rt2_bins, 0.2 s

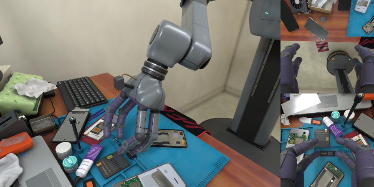R 925 -29 52, 49 -2 -87, -4 -100 0, 48, tips 22 -33 176, 22 33 176, -22 33 176, -22 -33 176. L 691 298 245, 0 0 -100, 0 -100 0, 151, tips 22 88 176, 22 -88 176, -22 -88 176, -22 88 176. Camera 1118 261 382, -57 -66 -49, -77 64 3

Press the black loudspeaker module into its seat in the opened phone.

0 129 128 128 127 128 125 175 128 128 128 128 128 128 128 128 128 128 128 128 128 128 128 128 128 128 0 128 128 128 128 128 128 128 128 128 128 128 128
